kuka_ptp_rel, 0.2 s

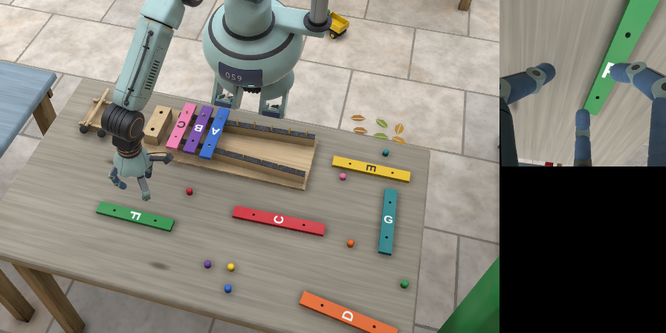R joints 12 45 78 1 48 1, 567 -134 79, 1 -2 -100, 97 -24 1, 64, tips 0 -40 147, 35 20 146, -34 20 146. Torso joints 264. Base. Camera 1268 356 1235, -58 -15 -80, -26 97 0

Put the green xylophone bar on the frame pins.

PTP_REL {A1 -0.07, A2 6.34, A3 -13.10, A4 1.08, A5 7.78, A6 -9.04}
GRIP(64.6)
